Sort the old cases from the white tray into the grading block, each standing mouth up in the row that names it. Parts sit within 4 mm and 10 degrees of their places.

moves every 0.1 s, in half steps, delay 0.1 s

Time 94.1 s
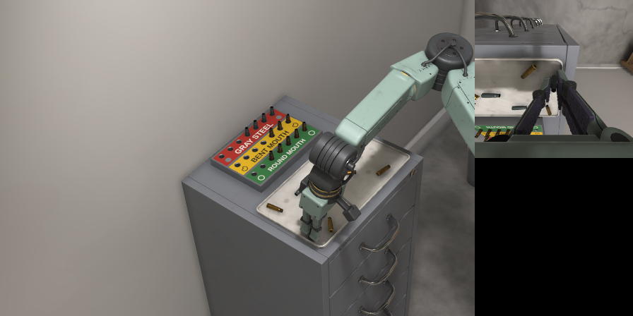C543 R503796502484598515433500426010e578735556

hold
R498498501
R496480506
R489460519
R475448553
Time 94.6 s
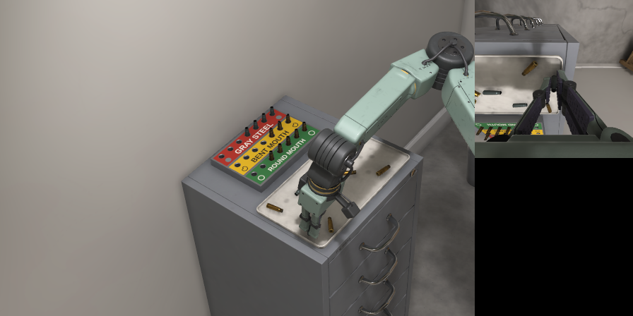C543 R502793503483597515433500426010e578735556

R458448586e519494502
R449464604e513504503
R446486607e506510504
R446498612e499512503
R444502613503500501500e489514501
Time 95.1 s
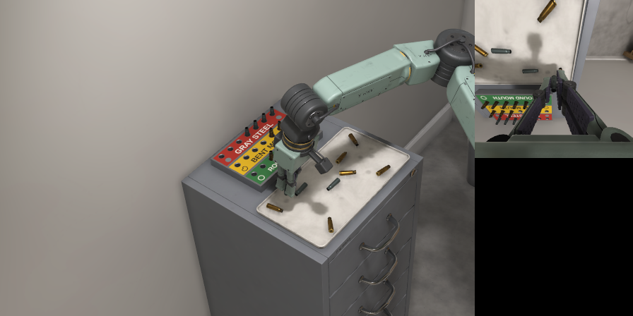C543 R490784527484598514433500426010e582734556

R446502607
R444500608
R445500610
R443504611
R445512610
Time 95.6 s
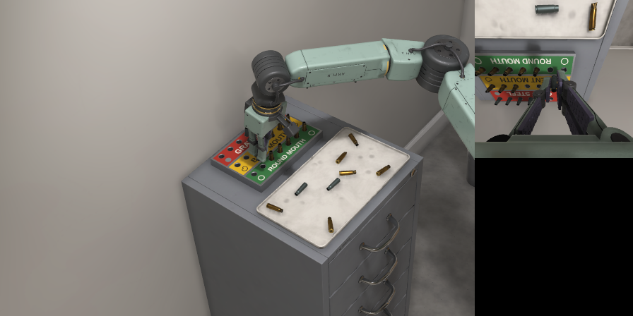C543 R475784559484598514433500426010e574737555

R447520605
R459526583
R471524555
R485518528
R493510508
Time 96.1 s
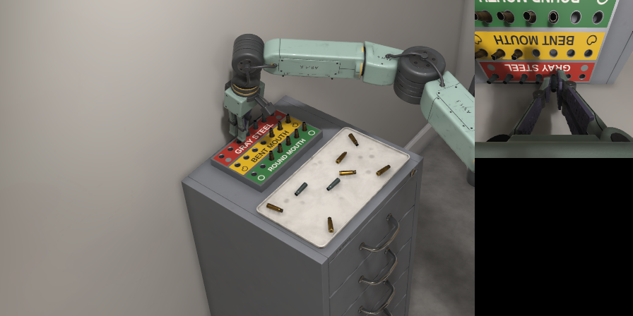C543 R466789578484598515433500426010e564740552

hold
hold
hold
R500502500
R502506499
R502510499
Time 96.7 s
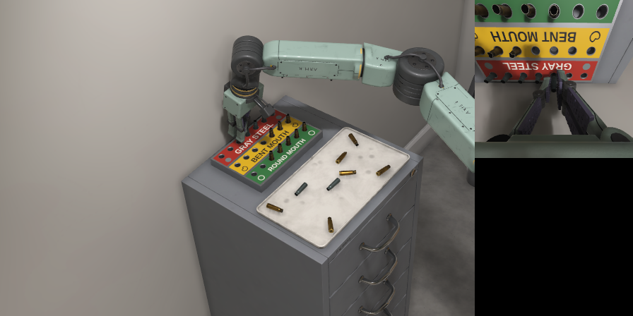C543 R465790578484597516433500426010e564740552

R500512500
R500512500
R500512500
R500510500
R500510500
